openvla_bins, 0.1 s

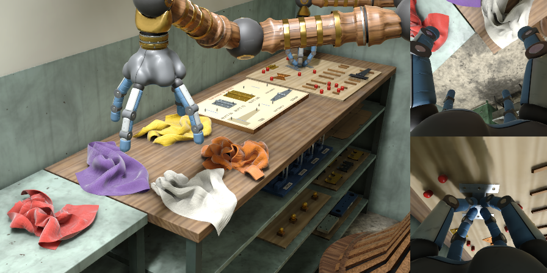R 425 -333 2407, 0 91 41, -15 40 -90, 15, tips 0 -17 179, 18 0 179, 0 18 179, -16 0 179. L -110 -24 1184, -2 90 43, 49 -36 79, 195, tips 0 110 179, 110 0 179, 0 -110 179, -110 0 179. Base. Camera 746, 2 -90 -43

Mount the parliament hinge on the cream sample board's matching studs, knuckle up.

128 128 128 128 128 128 8 128 128 128 128 128 128 128 128 128 128 128 128 128 128 128 128 128 128 255 128 128 128 128 128 128 128 128 128 128 128 128 128 128 128
